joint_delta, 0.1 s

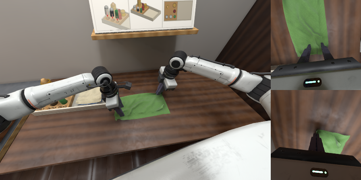R joints 54 59 -60 105 70 -83 141, 477 -294 823, 16 8 -98, -97 17 -14, 2. L joints 77 12 -90 88 -99 78 -25, 433 -41 815, -3 -17 -99, -98 17 0, 45. Torso joints 339. Base. Head -19 49. Camera 144 -25 1305, 63 -21 -75, -32 -95 0

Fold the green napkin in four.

R500500500500500500500499 L497504497508497497505503 B500500500 E501500
